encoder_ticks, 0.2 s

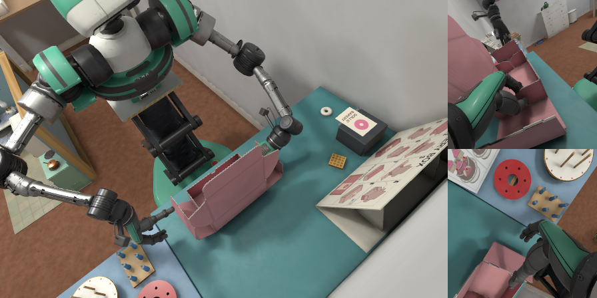R joints 83 65 -83 103 85 -71 132, 522 -229 861, 17 73 -66, 3 -68 -74, 85, tips 9 -22 118, 21 78 125, 4 78 126, -10 40 66, -21 39 60. L joints 48 33 -43 71 103 -80 -72, 494 107 777, -19 -30 -93, -2 95 -30, 0, tips 17 -41 123, 27 -52 126, 8 -52 126, -10 -43 56, -21 -42 50. Torso joints 223. Camera 921 -145 1633, -53 23 -82, 60 78 -17
2990,2790,1102,3218,3013,1238,3555,85,9,-22,118,21,78,125,4,78,126,-10,40,66,-21,39,60,2596,2422,1562,2855,3222,1143,1228,0,17,-41,123,27,-52,126,8,-52,126,-10,-43,56,-21,-42,50,223

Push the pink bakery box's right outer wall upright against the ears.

2979,2753,1096,3184,3019,1233,3537,86,9,-24,118,21,78,125,4,78,126,-10,40,66,-21,39,60,2604,2409,1549,2828,3213,1135,1233,0,19,-69,108,18,-33,118,4,-36,116,-10,-43,56,-22,-42,51,223
